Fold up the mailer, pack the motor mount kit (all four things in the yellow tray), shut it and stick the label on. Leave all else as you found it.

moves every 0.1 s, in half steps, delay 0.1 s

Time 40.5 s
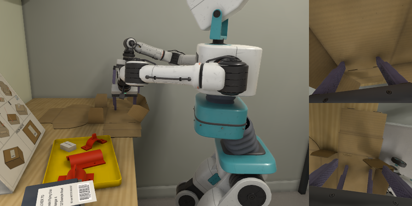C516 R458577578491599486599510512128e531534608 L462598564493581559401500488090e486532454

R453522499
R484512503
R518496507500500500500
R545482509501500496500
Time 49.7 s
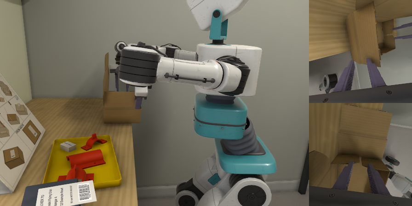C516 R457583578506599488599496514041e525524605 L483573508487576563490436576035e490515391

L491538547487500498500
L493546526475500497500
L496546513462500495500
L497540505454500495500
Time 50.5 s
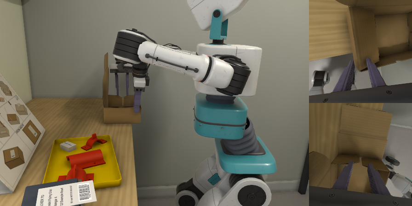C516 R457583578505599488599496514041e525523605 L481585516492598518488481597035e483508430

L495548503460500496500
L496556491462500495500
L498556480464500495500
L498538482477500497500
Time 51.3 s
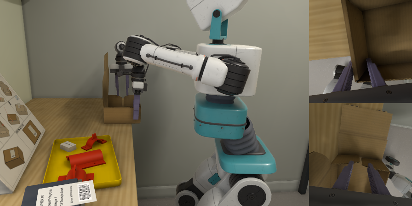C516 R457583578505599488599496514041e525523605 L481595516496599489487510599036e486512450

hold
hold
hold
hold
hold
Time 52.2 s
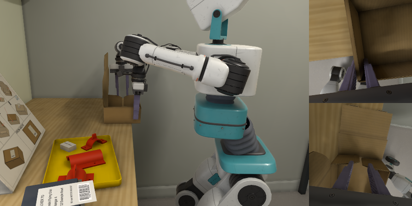C516 R457583578505599489599496514041e525523605 L481594515494600499487501599015e485511443

L497504496506500499500
L496504501504502499500
L498506498498502498500
L497508496485500497500
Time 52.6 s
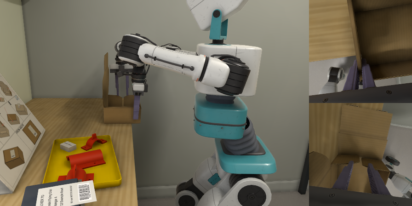C516 R457583578505599488599496514041e525523605 L481595515494600499487500599009e484511442

L497510495474500495500
L498512492466500495500
L498514490462500495500
L498514490466500495500
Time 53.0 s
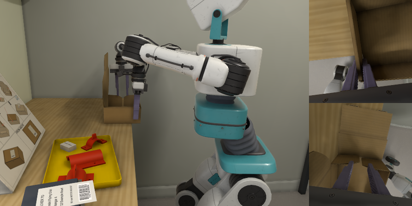C516 R457583578505599489599496514041e525523605 L481595514496599486487513598015e487512450

L498514492473500495500
L497514495479502496500
hold
hold
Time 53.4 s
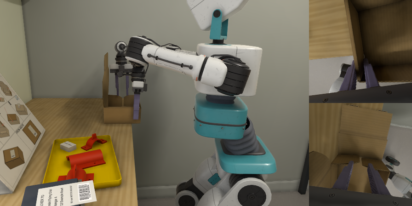C516 R457583578505599489599496514041e525524605 L481595513497598480487520597019e488513454

L497514496485500497510
hold
hold
hold
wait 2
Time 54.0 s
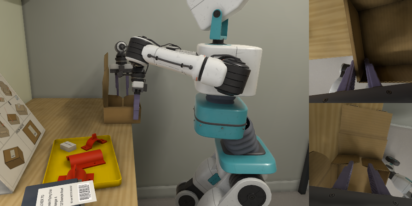C516 R457583578505599488599496514041e525523605 L481596513498597477487523597029e489514457

L500496498496500499500
L497462505506500501500e501468485
L494426511515500501500
L485416515517500503500
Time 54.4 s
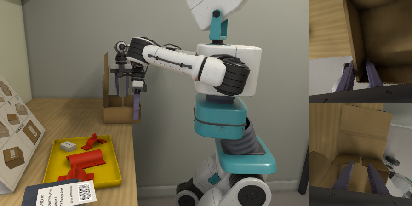C516 R457583578505599488599496514041e525524605 L481591514497598478487521597029e489508454

L473430518515500501500
L455464517508500500500
L442500514
L459528510
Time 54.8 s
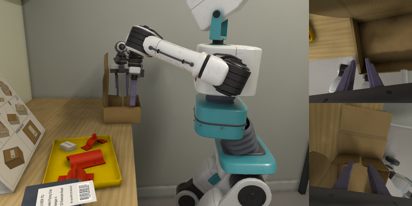C516 R457583578505599488599496514041e525524605 L473578517496599487487512598029e489506453

L483536506
L496538503
L496546501
L496546501
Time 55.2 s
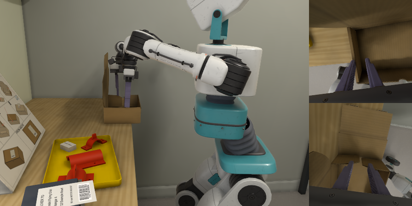C516 R457583578505599488599497514041e525524605 L470581518496599487487513598029e489508454

hold
hold
L498510500
L505482497506500501500
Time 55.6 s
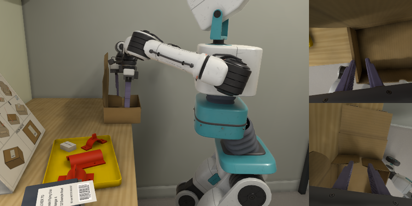C516 R457583578505599488599497514041e525524605 L470581518497599485487514598029e489508455

L531476490515500503500
L553492481519500504500
L548534484513500502500
L527568492
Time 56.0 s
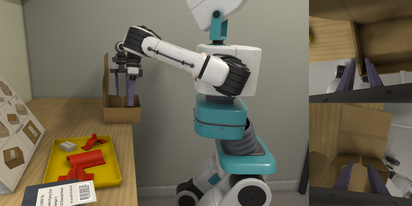C516 R457583578505599488599497514041e525524605 L478579515495600495487504599029e486505443

L512582498491500498500
L504574499483500497500e505530546
L500546502485500499500
hold
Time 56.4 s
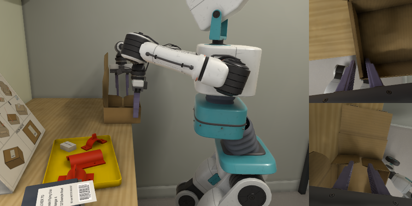C516 R457583578505599488599496514041e525524605 L481595514496599488487511599029e487511450

hold
hold
hold
hold
hold
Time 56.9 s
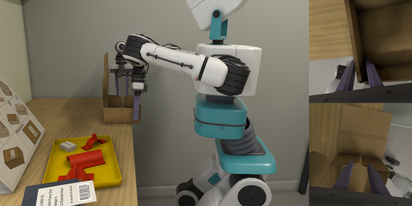C516 R457583578505599488599496514041e525524605 L481595514496599487487512598029e487511450

L496504503
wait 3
L500502500500500498472
hold
hold
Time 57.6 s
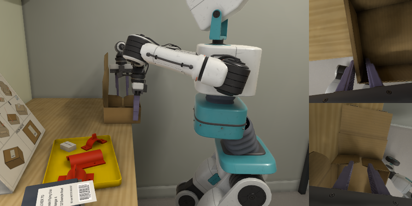C516 R457583578505599488599496514041e525524605 L481596514496599487487512598029e487512450

hold
hold
hold
L496506503496500499500
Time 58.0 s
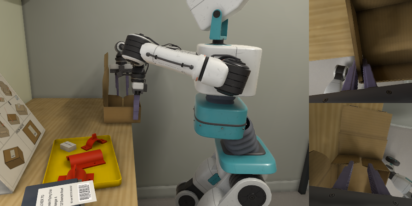C516 R457583578505599489599497514041e525524605 L481595514496600491487508599012e486511447

L497504507502500500500
L497504507506500501500
L497504505508500500500
L496500503509500502500
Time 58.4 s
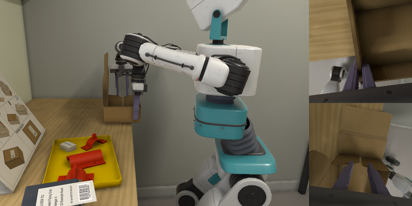C516 R457583578505599488599496514041e525524605 L481595515495600498487501599009e485511442

L498498502508500500500
L498498500500500500500
L497502496485500499500
L499504494475500497500
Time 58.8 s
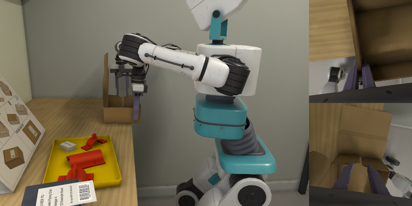C516 R457583578505599488599496514041e525524605 L481595515495600499487501599009e485511444

L498508492469500496500
L498514490462500495500
L500516488462500495500
L498514490469500496500
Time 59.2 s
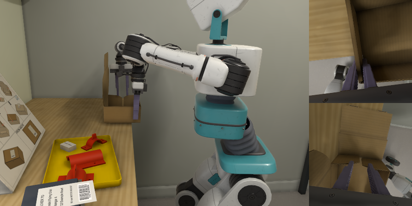C516 R457583578505599489599497513041e525524605 L481595514497599485487514598016e487512452

hold
hold
L499512494483500497497
hold
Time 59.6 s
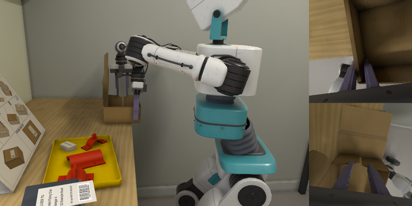C516 R457583578505599489599497513041e525524605 L481595513497598481487518597018e488512454

hold
L499512496485500499500
L497516496492500500500
L498520498
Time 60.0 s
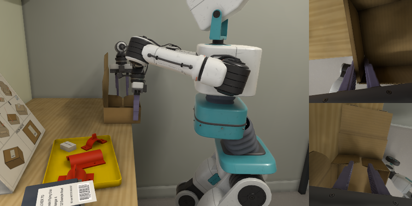C516 R457583578505599488599497514041e525524605 L481596513498598479487521597021e488513455

L497524496490502500507
L497526496
L500528498494500499507
L500530498
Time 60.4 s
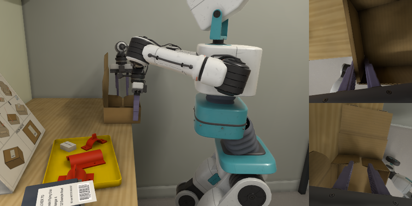C516 R457583578505599488599497514041e525524605 L481597513497597478487522597023e488513455

L500526498493500497507
hold
L498518498494500499507
L498512500
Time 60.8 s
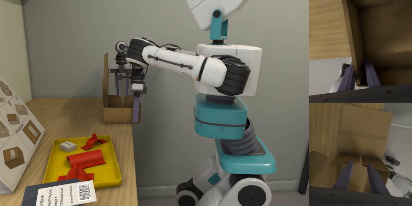C516 R457583578505599488599497514041e525524605 L481598513498597478487522597024e488514455

L500504500
L500502500
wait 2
L498504500496502499510
L498504500496502499505
hold
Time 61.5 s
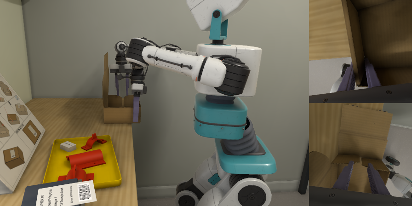C516 R457583578505599488599497514041e525524605 L481598513498597477488522597023e488514456

hold
hold
L500502500
L500502500498500500500
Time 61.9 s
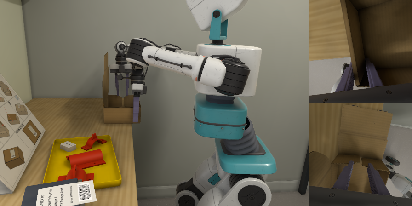C516 R457583578505599488599496514041e525524605 L481598513498597476488524596028e489514457

L498502500
L497480505502500502500
L496440511511498502500
L493414518515500501500
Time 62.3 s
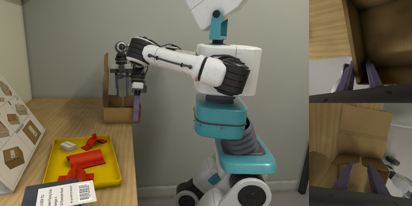C516 R457583578505599488599496514041e525524605 L481592514497598479487520597028e489511455

L486412519515500501500
L467438519512500500500
L440478516
L442514514
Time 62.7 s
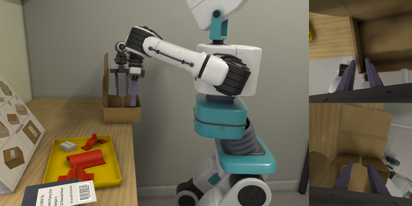C516 R457583578505599488599496514041e525524605 L473578517496599488487512598028e489506452

L469532508
L490538502
L496540501
L496546501
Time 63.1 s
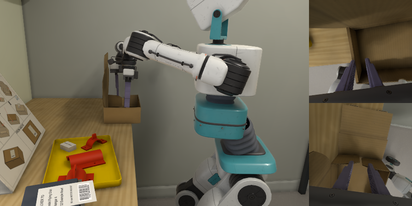C516 R457583578505599488599497514041e525524605 L470581518497599487487512598029e489509454

L496548501
R495506503500500498500 L495504503500500500500
hold
R496506501 L496504503
